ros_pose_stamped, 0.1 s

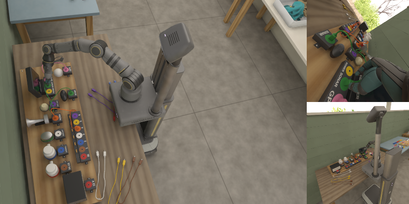R 539 -212 91, 21 -2 -98, 24 97 3, 15, tips 13 20 104, 13 58 106, 5 37 59. Base. Camera 416 755 1556, -29 -40 -87, -94 31 17
pose: {position: {x: 0.5392, y: -0.2116, z: 0.0910}, orientation: {x: 0.121, y: 0.987, z: 0.003, w: 0.106}}
gripper: {position: 0.0146}
thumb: {thumb_x: 0.0126, thumb_y: 0.0204, thumb_z: 0.1044}
index: {index_x: 0.0125, index_y: 0.0580, index_z: 0.1057}
middle: {middle_x: 0.0054, middle_y: 0.0372, middle_z: 0.0591}
base: {forward: 0.0000, left: 0.0000, turn_left: 0.000}

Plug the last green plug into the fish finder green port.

pose: {position: {x: 0.5211, y: -0.1881, z: 0.1372}, orientation: {x: 0.065, y: 0.993, z: 0.007, w: 0.096}}
gripper: {position: 0.0177}
thumb: {thumb_x: 0.0131, thumb_y: 0.0190, thumb_z: 0.1044}
index: {index_x: 0.0131, index_y: 0.0598, index_z: 0.1056}
middle: {middle_x: 0.0054, middle_y: 0.0372, middle_z: 0.0615}
base: {forward: -0.0002, left: 0.0000, turn_left: 0.000}
